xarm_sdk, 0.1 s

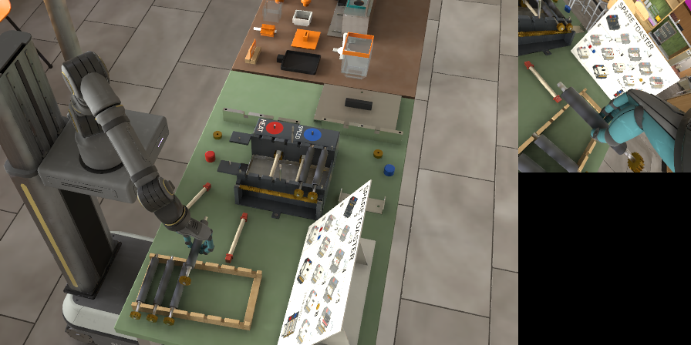R 424 -249 201, -19 -2 -98, 98 6 -19, 17, tips 12 24 105, 17 53 106, 3 53 106. Base. Camera 823 -992 1458, -19 61 -77, 96 26 -3
arm.set_servo_cartesian([423.6, -249.5, 201.0, -169.1, 0.5, 93.9])
arm.set_gripper_position(175)
arm.move_thumb(12.4, 23.6, 104.5)
arm.move_index(17.1, 52.6, 105.8)
arm.move_middle(3.2, 53.1, 105.8)
base.move(0.0, 0.0, 0.0)

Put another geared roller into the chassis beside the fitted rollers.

arm.set_servo_cartesian([450.4, -177.8, 216.0, -170.9, 0.6, 93.4])
arm.set_gripper_position(21)
arm.move_thumb(13.8, 39.8, 99.5)
arm.move_index(16.8, 41.1, 101.8)
arm.move_middle(3.5, 46.8, 103.6)
